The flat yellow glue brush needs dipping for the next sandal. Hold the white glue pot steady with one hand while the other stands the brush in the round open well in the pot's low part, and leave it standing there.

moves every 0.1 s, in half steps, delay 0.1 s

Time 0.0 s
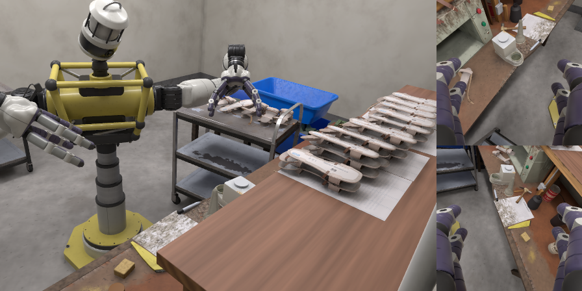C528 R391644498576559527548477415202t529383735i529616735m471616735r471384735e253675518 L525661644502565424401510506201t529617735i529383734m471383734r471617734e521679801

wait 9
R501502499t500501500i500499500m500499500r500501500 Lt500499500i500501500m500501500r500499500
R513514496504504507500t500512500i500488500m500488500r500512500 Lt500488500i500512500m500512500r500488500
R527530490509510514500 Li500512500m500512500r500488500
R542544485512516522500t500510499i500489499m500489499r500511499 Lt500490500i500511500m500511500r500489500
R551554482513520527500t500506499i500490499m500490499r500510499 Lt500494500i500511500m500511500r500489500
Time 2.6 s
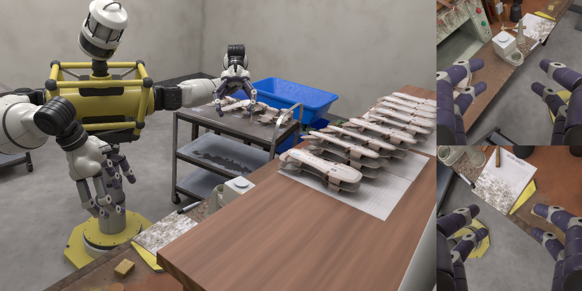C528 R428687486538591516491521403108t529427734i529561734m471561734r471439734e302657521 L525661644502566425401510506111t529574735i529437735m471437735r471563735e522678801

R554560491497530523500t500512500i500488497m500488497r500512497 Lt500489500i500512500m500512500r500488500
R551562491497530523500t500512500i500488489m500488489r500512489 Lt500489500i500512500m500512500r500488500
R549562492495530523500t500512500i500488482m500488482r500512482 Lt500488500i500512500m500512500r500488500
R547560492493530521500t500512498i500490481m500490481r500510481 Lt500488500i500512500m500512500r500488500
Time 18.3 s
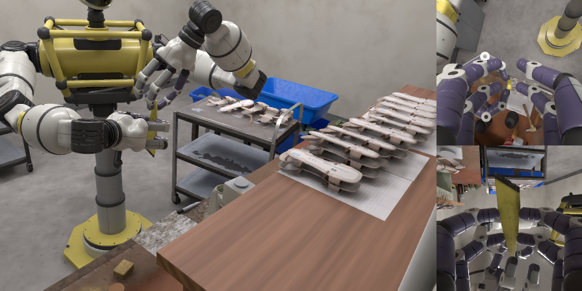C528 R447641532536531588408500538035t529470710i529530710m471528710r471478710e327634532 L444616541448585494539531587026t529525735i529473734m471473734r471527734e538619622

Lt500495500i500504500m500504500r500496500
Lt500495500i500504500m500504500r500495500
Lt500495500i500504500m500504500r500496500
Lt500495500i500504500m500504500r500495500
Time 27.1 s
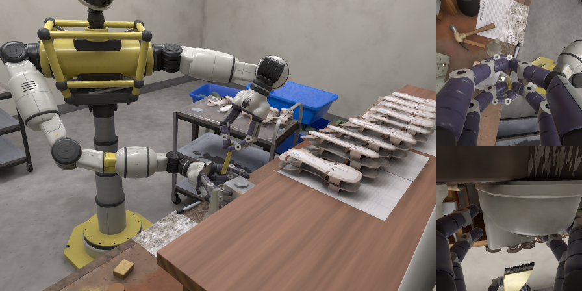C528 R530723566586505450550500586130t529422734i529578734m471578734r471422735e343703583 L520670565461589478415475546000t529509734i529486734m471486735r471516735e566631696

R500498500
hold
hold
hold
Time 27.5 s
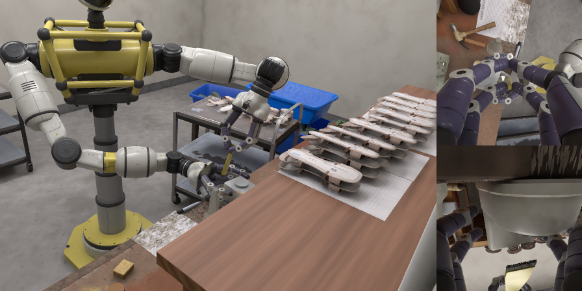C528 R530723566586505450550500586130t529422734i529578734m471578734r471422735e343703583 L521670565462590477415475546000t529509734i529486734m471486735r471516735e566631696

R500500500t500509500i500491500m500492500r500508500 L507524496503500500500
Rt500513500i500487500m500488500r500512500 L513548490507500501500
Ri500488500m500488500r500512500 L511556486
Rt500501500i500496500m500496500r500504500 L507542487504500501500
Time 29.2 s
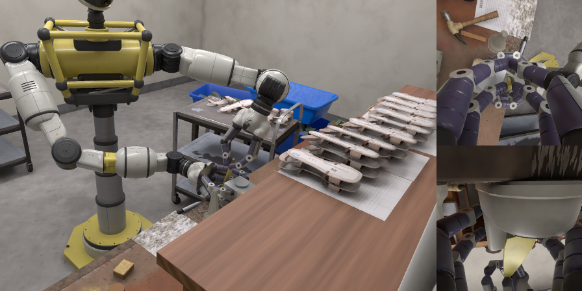C528 R530723566586505450550500586107t529433734i529566734m471565735r471433735e343703583 L522689562462591485415472545000t529509734i529486734m471486735r471516735e565637690

L491540494506502497500e497506483
L490534496506502494500
L491526494504502496500
L491518494506502497500
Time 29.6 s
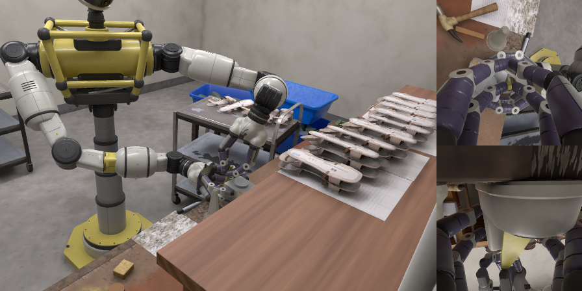C528 R530723566586505450550500586107t529433734i529566734m471565735r471433735e343703583 L520696561464592489415472545000t529509734i529486734m471486735r471516735e564639686

L493512496504502499500
hold
L500500500
hold
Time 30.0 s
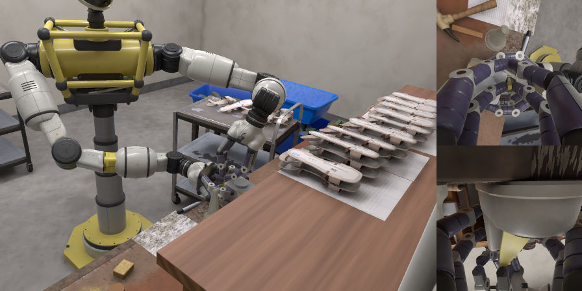C528 R530723567586505450550500586107t529433734i529566734m471565735r471433735e343703583 L519698561464593491415472545000t529509734i529486734m471486735r471516735e564640684

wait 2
Lt500505500i500498500m500499499r500500499
Lt500515501i500489501m500490500r500508500
Lt500514499i500483501m500485500r500514500
Lt500517500i500485500m500486500
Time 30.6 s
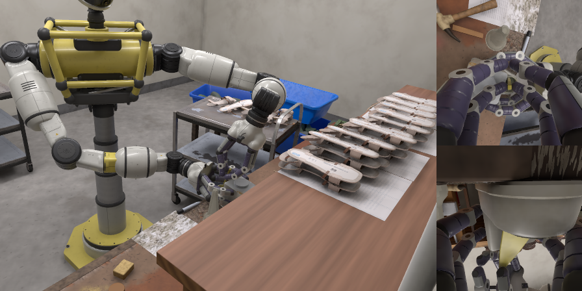C528 R530723566586505450550500586107t529433734i529566734m471565735r471433735e343703583 L519698561464593491415472545013t529519735i529480734m471480734r471520734e564640684

Lm500492500
Li500497500
Lt500501500
L500498500t500499500
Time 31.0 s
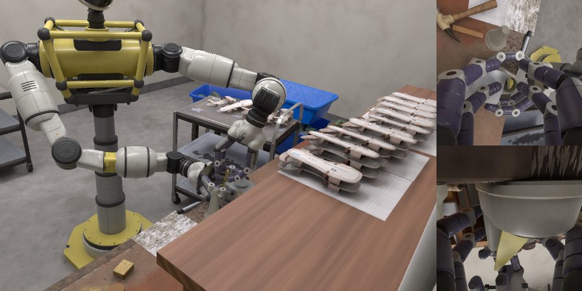C528 R530723566586505450550500586107t529433734i529566734m471565735r471433735e343703583 L519698561464593491415472545037t529532734i529469735m471470734r471530735e564640684

L503488500
L507474501i500501500
L511452503
L514434503
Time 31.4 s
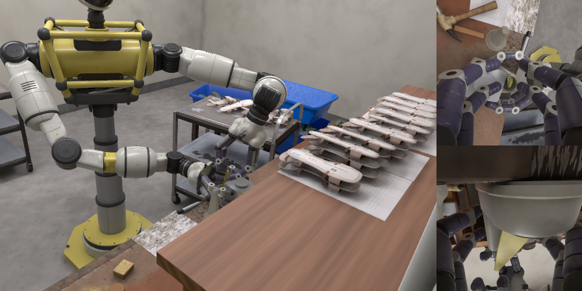C528 R530723566586505450550500586107t529433734i529566734m471565735r471433735e343703583 L521692561464593491415472545036t529531734i529469735m471470734r471530735e564638684

L517416500
L520408497
L520416494
L515434493
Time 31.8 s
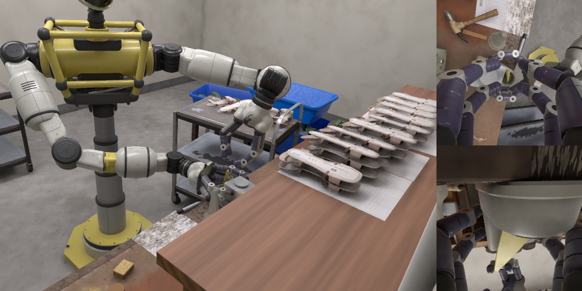C528 R530723566586505450550500586107t529433734i529566734m471565735r471433735e343703583 L525674561464593490415472545035t529531734i529469735m471470734r471530735e564633681

L507466493
hold
L499500499
hold
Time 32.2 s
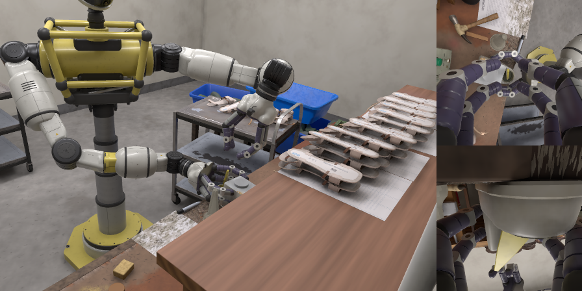C528 R530723566586505450550500586107t529433734i529566734m471565735r471433735e343703583 L526670560464593491415472545035t529531734i529469735m471470734r471530735e564632678

Rt500507500i500489499m500490499r500512499
Rt500502500i500496500m500497500r500504500
R499498501t500499500i500501500m500501500r500499500
Rt500497500i500503500m500503500r500497500
Rt500495500i500505500m500505500r500495500
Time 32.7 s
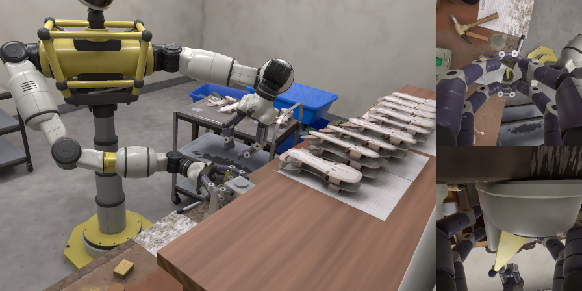C528 R530723567586505450550500586111t529432734i529568734m471567735r471431735e343703583 L526669560464593491415472545035t529531734i529469735m471470734r471530735e564632678

Rt500489500i500512500m500513500r500489500
R497502500t500492500i500509500m500510500r500492500
R489502509m500506500r500496500
R476502522
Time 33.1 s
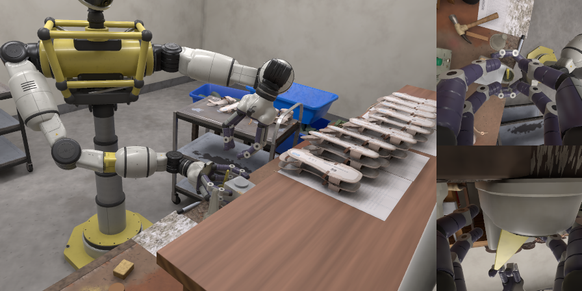C528 R529723567586505450550500587130t529422735i529578734m471578735r471422735e342704583 L526670560464593491415472545035t529531734i529469735m471470734r471530735e564632678

R461500532
R448498539e460524489
R436494543e452526487
R428492542e446528487
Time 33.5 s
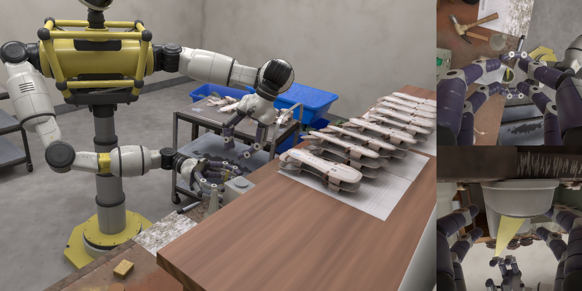C528 R518723575586506450550500587130t529422735i529578734m471578735r471422735e334709580 L526670560464593491415472545035t529531734i529469735m471470734r471530735e564632678

R423490536e440528487
R420488531e439526485
R420482525e439522482
R421478521e440518484 Le500492500
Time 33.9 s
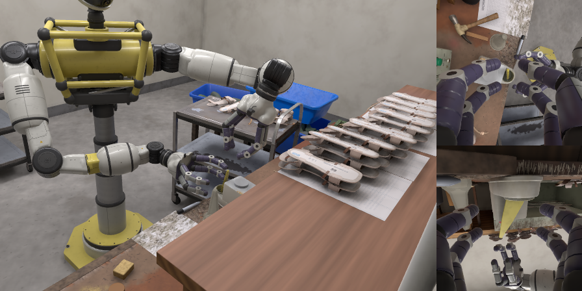C528 R501720582587506450550500587130t529422735i529578734m471578735r471422735e320713576 L526669560464593491415472545035t529531734i529469735m471470734r471530735e564632678

R432478515e449514487
R449480512e463510492
R472490506
hold
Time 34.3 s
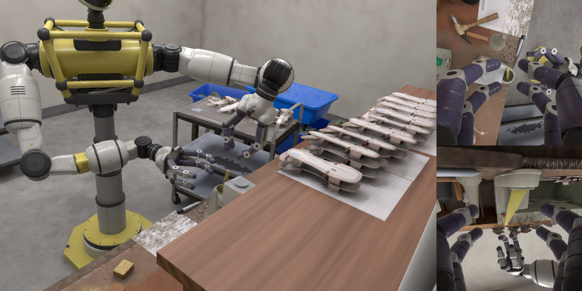C528 R490716585587506450550500587130t529422735i529578734m471578735r471422735e312715573 L526669560464593491415472545035t529531734i529469735m471470734r471530735e564631678

hold
hold
hold
hold
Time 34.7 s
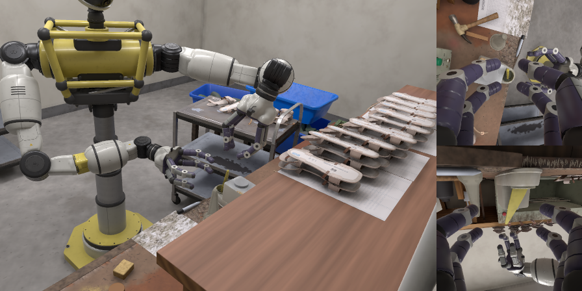C528 R490716585586505450550500587130t529422735i529578734m471578735r471422735e312716573 L526669560464593491415472545035t529531734i529469735m471470734r471530735e564631678

hold
hold
hold
hold
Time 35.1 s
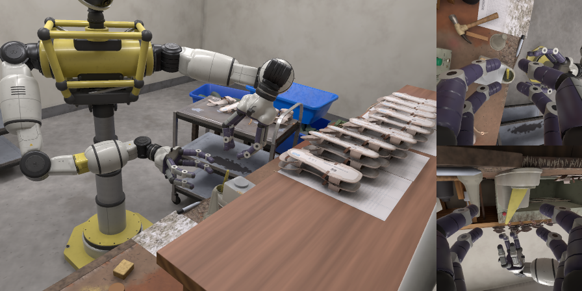C528 R490716585586505450550500586130t529422735i529578734m471578735r471422735e312716573 L526669560464593491415472545035t529531734i529469735m471470734r471530735e564631678

hold
hold
hold
hold
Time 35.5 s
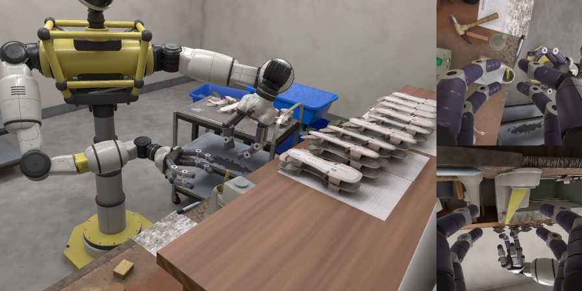C528 R490716585586505450550500586130t529422735i529578734m471578735r471422735e312716573 L526669560464593491415472545035t529531734i529469735m471470734r471530735e564631678

done
